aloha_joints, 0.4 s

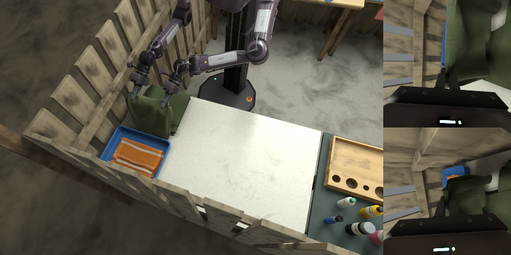R joints 24 -6 -11 71 2 -37 84, 740 -81 223, 84 16 -52, -49 -18 -85, 8. L joints 55 27 -85 83 5 -60 2, 680 82 222, 86 9 -51, -49 -18 -85, 8. Torso joints 879. Base. Camera 1010 675 1211, -29 -36 -89, -65 75 -9
[0.962, 0.479, -1.479, 1.446, 0.080, -1.053, 0.033, 0.08, 0.425, -0.097, -0.200, 1.235, 0.035, -0.644, 1.475, 0.07, 0.879, 0.000, 0.000, 0.000]

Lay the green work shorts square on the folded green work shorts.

[0.961, 0.480, -1.503, 1.455, 0.104, -1.065, 0.033, 0.04, 0.399, -0.093, -0.198, 1.256, 0.033, -0.628, 1.475, 0.06, 0.880, 0.000, 0.000, 0.000]
